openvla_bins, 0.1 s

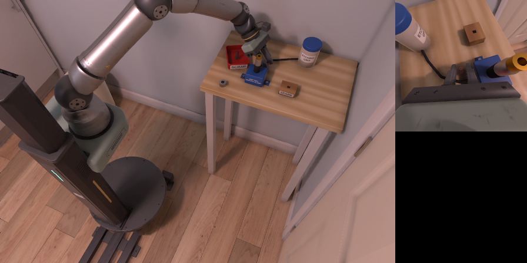R 272 -262 1159, 57 72 40, -59 69 -41, 23. Base. Camera 890, -5 -54 -84

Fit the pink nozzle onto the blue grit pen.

128 129 130 128 128 128 52 128 128 128
